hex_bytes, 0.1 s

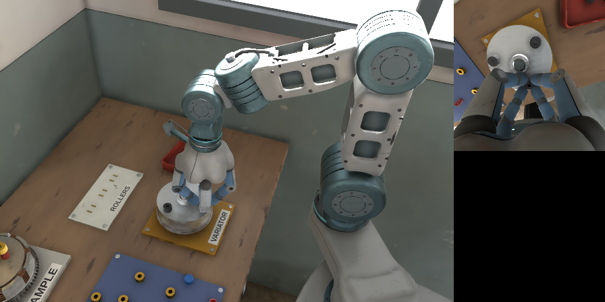R -12 674 562, 0 100 0, 100 0 7, 16, tips 0 -18 157, 17 0 157, 0 17 157, -18 0 157. Camera 764, 4 69 72, 100 -5 0

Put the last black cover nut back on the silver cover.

8008007F08008015BFE31800800800800800800800800800800800800
